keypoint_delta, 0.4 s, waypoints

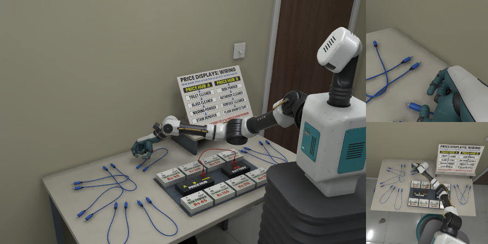R -189 862 1427, -22 86 -46, -90 0 44, 10, tips 18 30 107, 18 65 108, 6 44 74, -10 40 66, -21 39 60. Base. Camera 899, 1 42 91, 100 -2 0

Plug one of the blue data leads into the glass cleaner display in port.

R490528488504500498496500502t500500500i499500500m500500501r500500500l501500499 B500500501
